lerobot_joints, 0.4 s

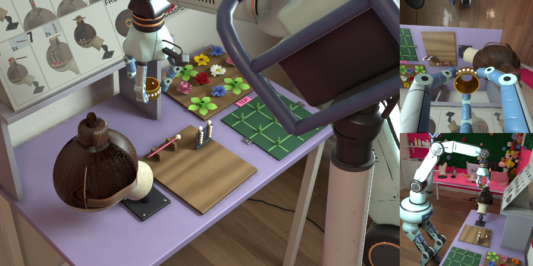R joints -21 18 71 -4 81 -51, 491 179 375, 0 0 -100, 31 95 0, 43, tips 0 -29 147, 26 15 146, -26 15 147. Torso joints 206. Base. Camera -351 687 1158, 58 -45 -68, -57 -82 5
{"j1.pos": -20.9, "j2.pos": 18.3, "j3.pos": 71.1, "j4.pos": -3.6, "j5.pos": 80.8, "j6.pos": -50.8, "grip.pos": 30, "thumb_x.pos": 0.0, "thumb_y.pos": -28.9, "thumb_z.pos": 146.5, "index_x.pos": 25.9, "index_y.pos": 15.2, "index_z.pos": 146.3, "middle_x.pos": -25.6, "middle_y.pos": 15.2, "middle_z.pos": 146.7, "t1.pos": 206.4, "forward.pos": 0.0, "left.pos": 0.0, "turn_left.pos": 0.0}

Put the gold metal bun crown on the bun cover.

{"j1.pos": -29.8, "j2.pos": 27.0, "j3.pos": 54.4, "j4.pos": -4.8, "j5.pos": 89.8, "j6.pos": -32.9, "grip.pos": 20, "thumb_x.pos": 0.0, "thumb_y.pos": -22.7, "thumb_z.pos": 144.8, "index_x.pos": 18.0, "index_y.pos": 11.6, "index_z.pos": 144.1, "middle_x.pos": -17.0, "middle_y.pos": 10.0, "middle_z.pos": 144.0, "t1.pos": 206.4, "forward.pos": 0.0, "left.pos": -0.2, "turn_left.pos": 0.0}
